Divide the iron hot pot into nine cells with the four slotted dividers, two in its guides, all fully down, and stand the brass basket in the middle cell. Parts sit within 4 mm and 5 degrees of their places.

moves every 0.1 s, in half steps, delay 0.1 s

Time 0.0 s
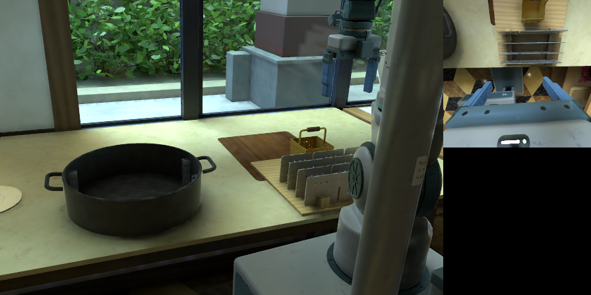C522 R575565492500600499591500541110e572479408

hold
R501506502500494500500
R505518507500484500500
R508528509500476500500
R510534513500468500492
R510536513500464500500
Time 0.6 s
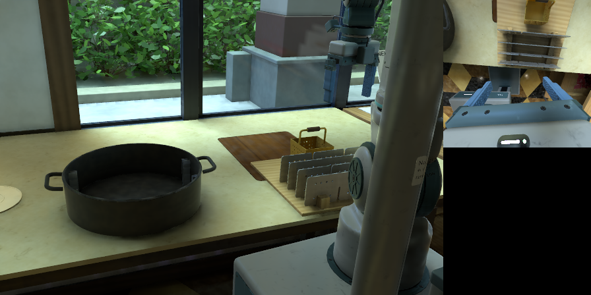C522 R576570493500600499583500556110e572479411

R511538515500462500479
R511538515502462499500
R511538515502464499486
R511538515500464500500
R511538515500462500487
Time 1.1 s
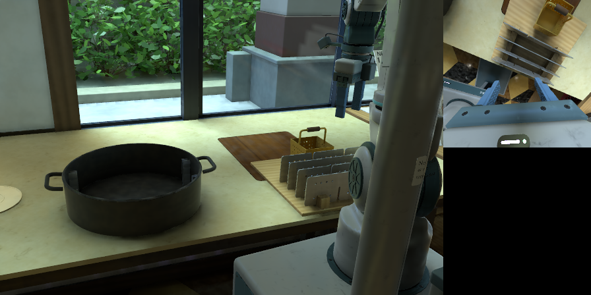C522 R579580497500600499559500580075e572480419

R510538513502462499500
R510536513502462499487
R512538512500464500500
R513538514500464500486
R510538513500462500500
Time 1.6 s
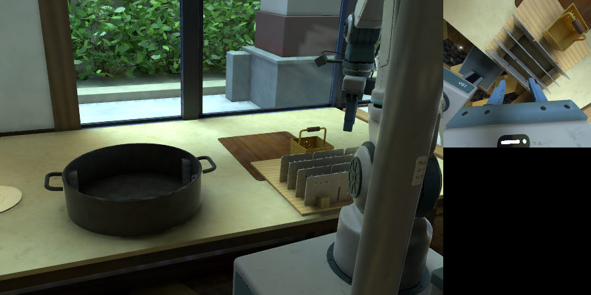C522 R582589500500600500532500595036e573482426

R510536513502462499495
R511538515500464500500
R511538515500464500500
R511538515500462500500
R512538512502462499500
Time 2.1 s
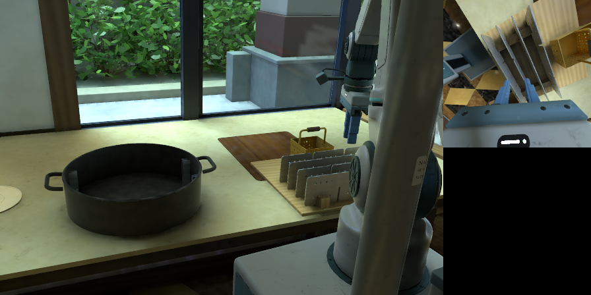C522 R585600504500600500495500600030e575485437

R510536513502462499500
R510538513500464500500
R510534513500470500500
R508528509500482500500
R504516505500492500500
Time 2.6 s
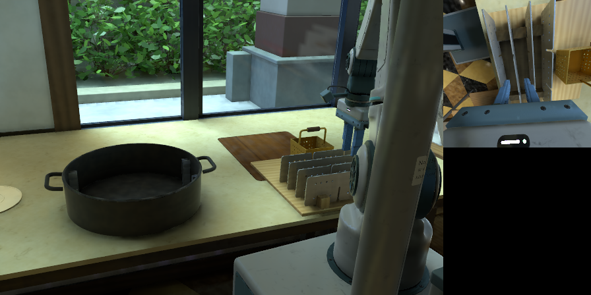C522 R587609507500600500467500594030e579489444

hold
R501500502
hold
R500500500
R499510498500498500500
R497524497
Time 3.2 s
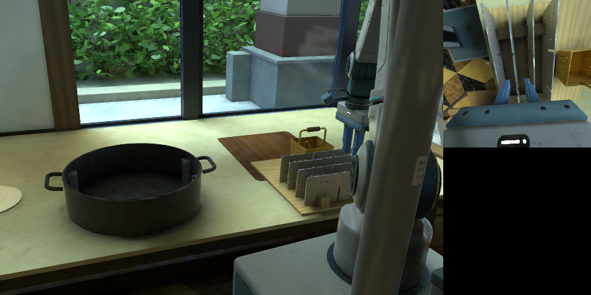C522 R587610508500600500466500594030e579489446

R496540495
R496552495
R497550497
R498536501
R500520500
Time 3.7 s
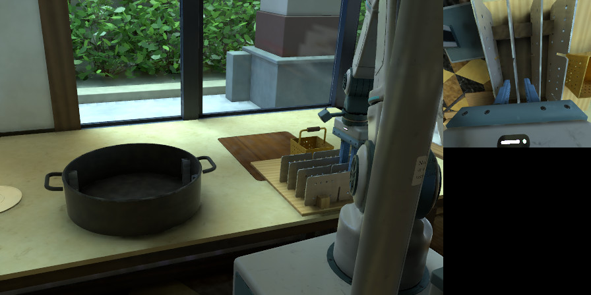C522 R586621507500600500465500594030e580493452

hold
hold
R500500500499500498470
hold
R500502500500500500500
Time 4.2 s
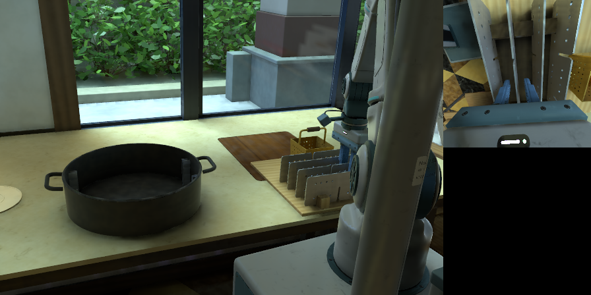C522 R586623507501600499465501594003e580494454

hold
R500500500
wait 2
R500486500
R500470500
R500446500
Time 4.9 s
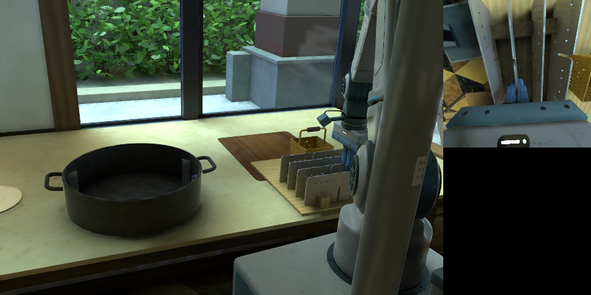C522 R587621507500600499465501594003e580493452

R497430499
R489410496
R476400491
R455406482
R435422476
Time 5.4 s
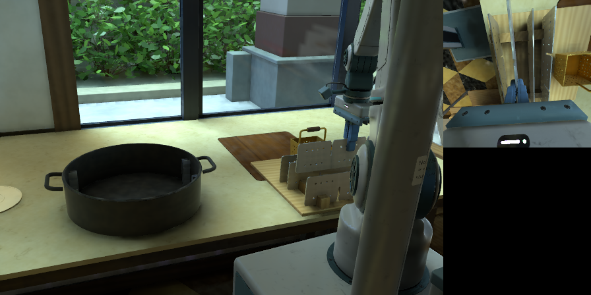C522 R583600506500600500465500594003e576485436

R417446470
R404468465
R397486464
R396494467
R395498474
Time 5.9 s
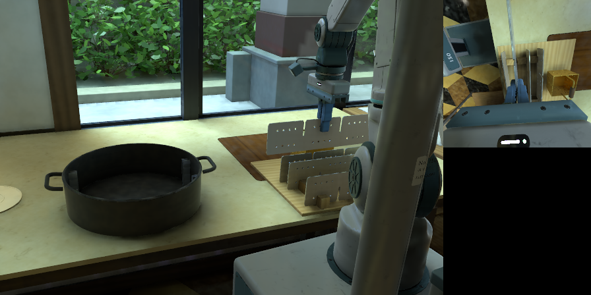C522 R560590497501600500465501594003e569481425

R393498479
R391500486
R391500491
R391498495
R391498499
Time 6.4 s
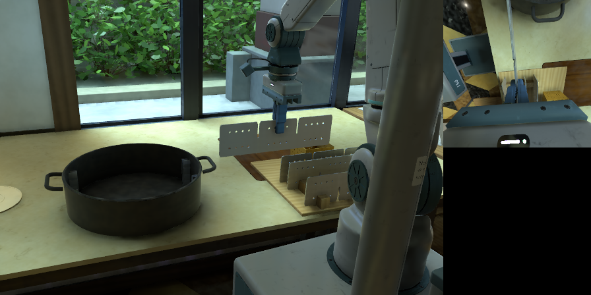C522 R535590493501600500465501594003e565482426

R392498501499502503500
R391500504
R392498508
R391498510
R392500512
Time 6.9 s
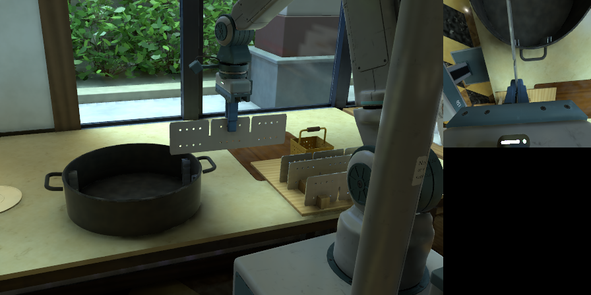C522 R503589494500600499466501594003e553488438

R392500512
R392498512
R392498512
R393500514
R393504514
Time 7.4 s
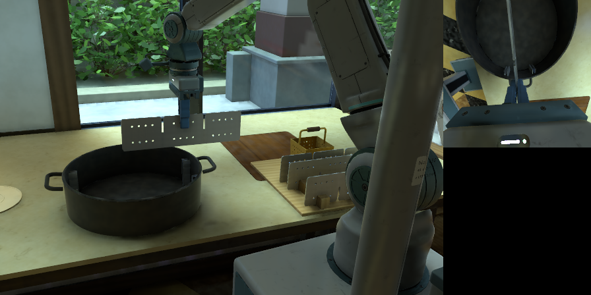C522 R478589497500600499466501594003e541495447

R394508513
R398514512
R415522511
R436530508
R463528505
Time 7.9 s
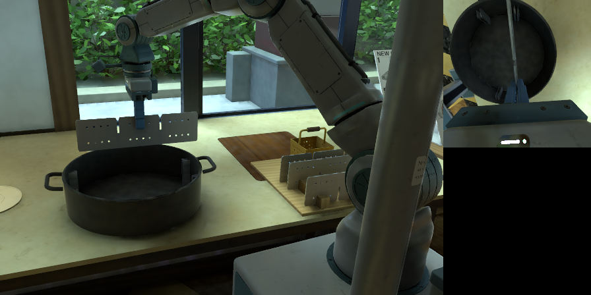C522 R451593500501600499466501594003e523511455

R484522503
R496510500
hold
R500498500
hold
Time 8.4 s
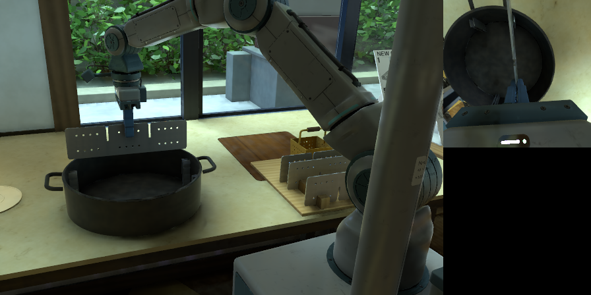C522 R446598501500600499466501594003e518516456

R502500499
R504508498502502499500
R504514498
R504520498
R503524501
R503526501
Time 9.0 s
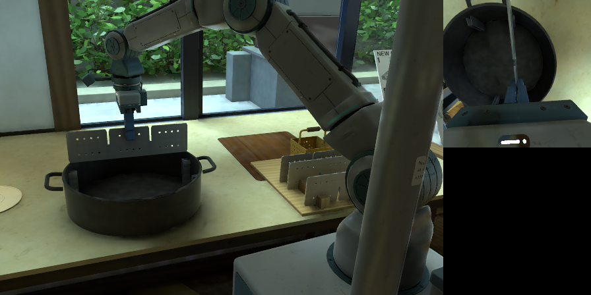C522 R446601501501600500467500594003e518516457

R500526500
R500526500
R500528500
R500536500
R501544502
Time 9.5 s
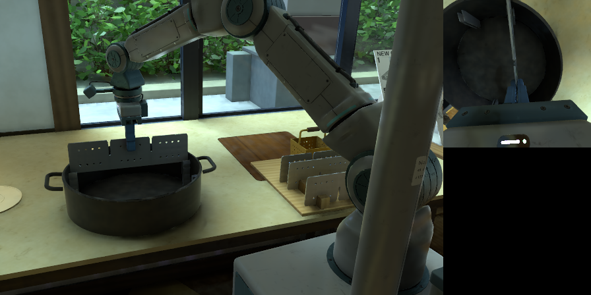C522 R446609501500600500467500594003e517519458

R500548500
R501550502
R501544502
R501538502
R501526502
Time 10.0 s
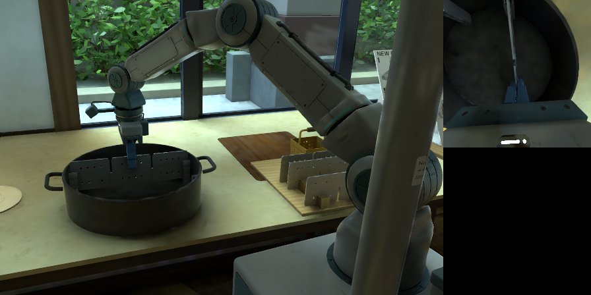C522 R446621501501600500467500594003e514524460

R500516500
hold
hold
R500502500500500500527
R500500500
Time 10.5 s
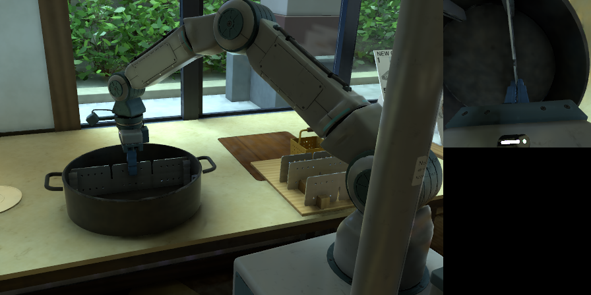C522 R446624501501600500467500594003e514525461

R500498500
hold
R500498500
hold
hold
hold
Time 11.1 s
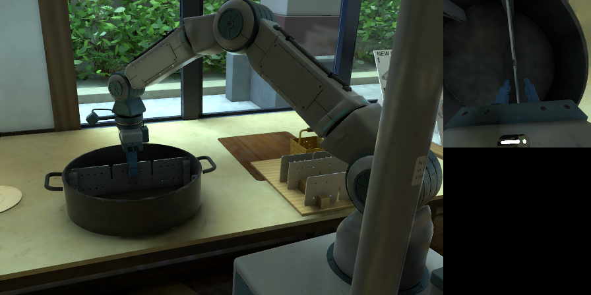C522 R446624501501600500467500594030e514525461

R500486500
R503468501
R510438502
R521418504
R547418508
R574432514
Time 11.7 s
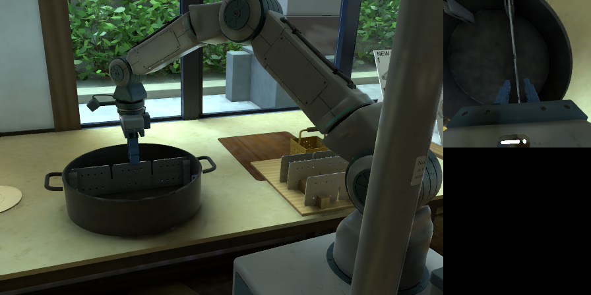C522 R449610501501600500467500594030e520516458

R596456519
R605474522
R608490523
R608496523
R610500522
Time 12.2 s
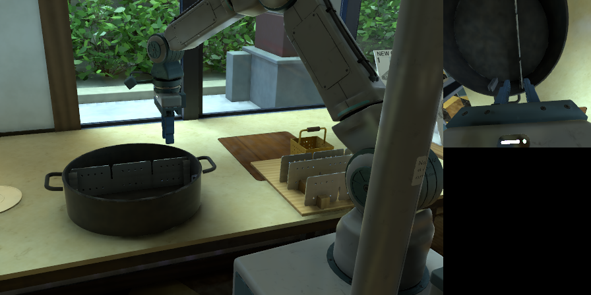C522 R475602507500600500467500594030e537503456

R610500522
R610500522
R608500523500498500500
R610500522
R610500522
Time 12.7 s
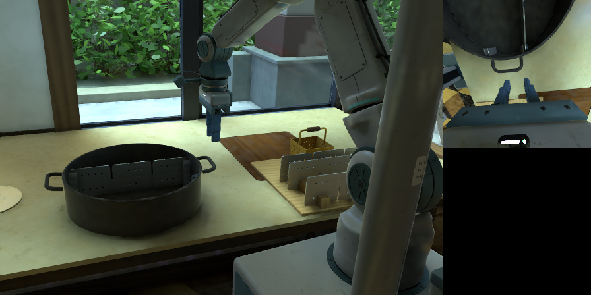C522 R501602512500600500466500594030e550497454

R610500522
R608500523
R610500522
R610500522
R610500522
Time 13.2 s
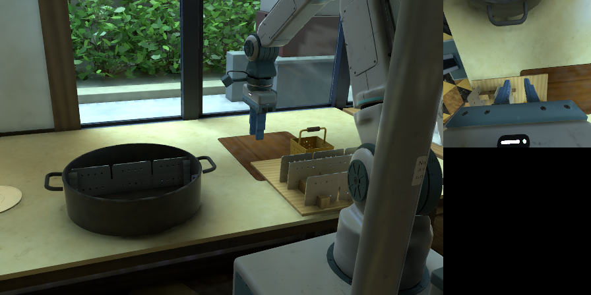C522 R529602518500600500466500594030e562493453

R611500524499498498500
R611502524
R608506523
R607510521
R603516521500500500500
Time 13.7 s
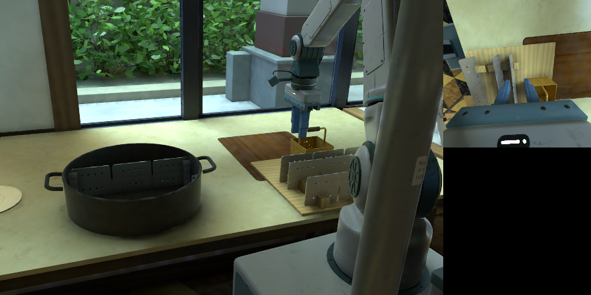C522 R561603524500600500465500594030e576494454

R589526518
R567534514
R539532509
R517524504
R504514500
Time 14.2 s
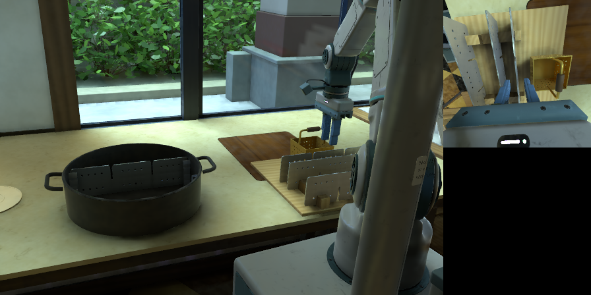C522 R578609528500600499465501594030e582497458

hold
hold
hold
R500512500
R500528500
R498544501
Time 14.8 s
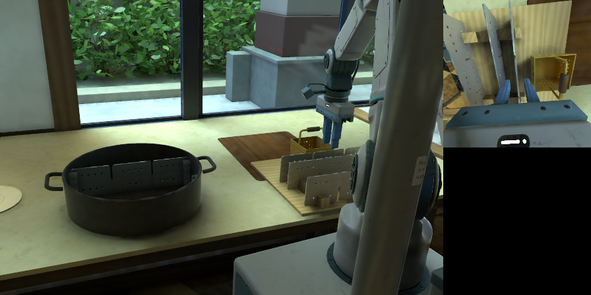C522 R579612528500600500465500594030e583498459

R498550501
R500542500
R502528499
R502514499
hold
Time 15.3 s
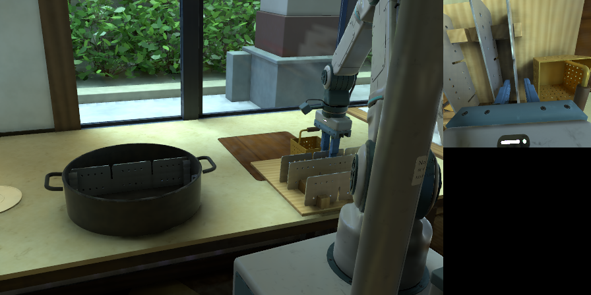C522 R579622528500600500465500594030e583502464

hold
R500498500500500500470
hold
R498500501
hold
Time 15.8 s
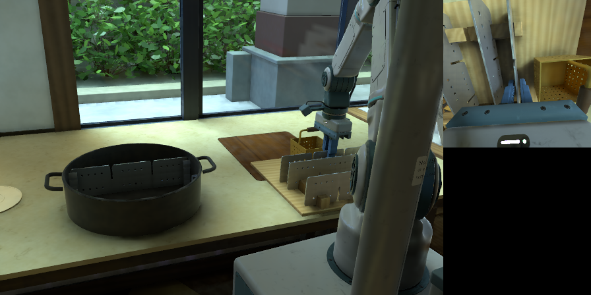C522 R579623528500600500465501594003e583503465

hold
hold
R500488500
R500470500
R499446498
R499428498
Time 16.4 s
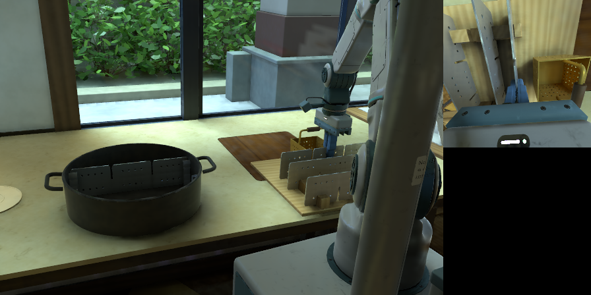C522 R578617528500600500465500594003e583500462

R489408496
R476400491
R451408482
R430424474
R413448466
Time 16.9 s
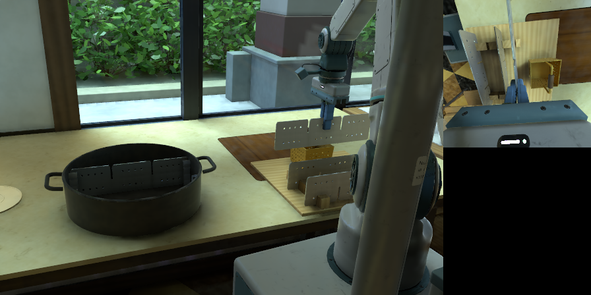C522 R569594525501600500465500594003e578491449

R403470462
R398488461
R396496462
R396498460
R397498460
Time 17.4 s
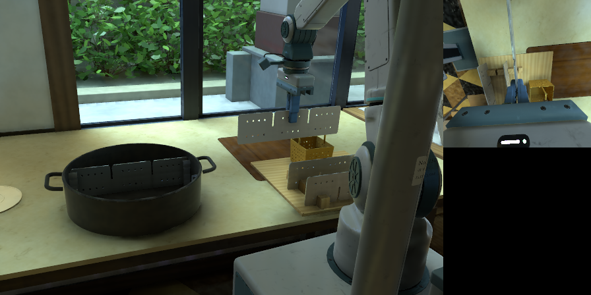C522 R543591514501600500465501594003e569488443

R399498459501502502500
R397500458
R398500457
R398500457
R398498457
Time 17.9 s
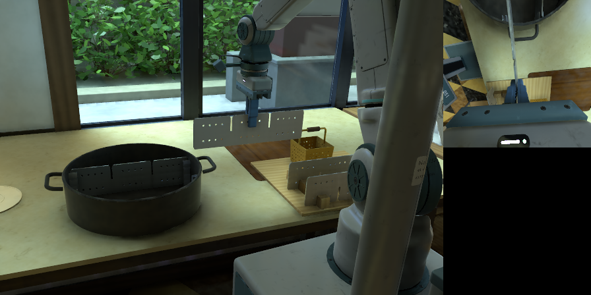C522 R519591504500600500466500594003e562487441

R398498455
R398498455
R400498456
R400498456498500501500
R400498456
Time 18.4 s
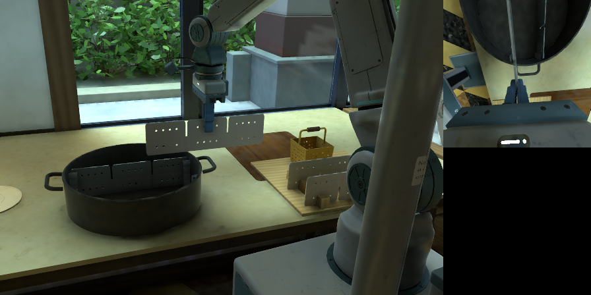C522 R493590493501600500466500594003e552489442

R398500455
R399504454
R400508456
R406514458
R419522463
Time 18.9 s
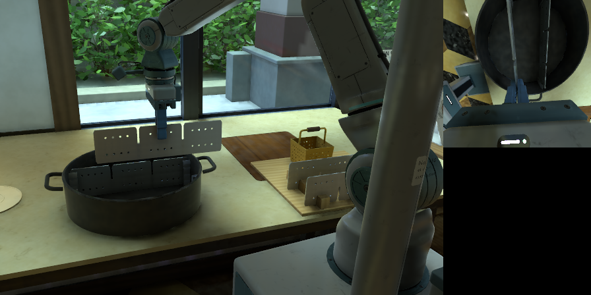C522 R466592481501600499466501594003e539495444

R438530472
R464528483501502502500
R484522494
R497512497500500500500
hold
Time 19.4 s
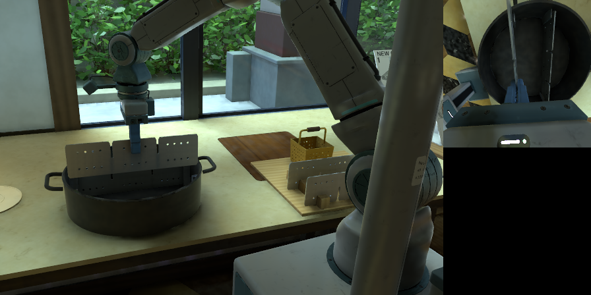C522 R455599476500600500467500594003e528501446

hold
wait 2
R503506501
R505514502
R503522503
R503524501
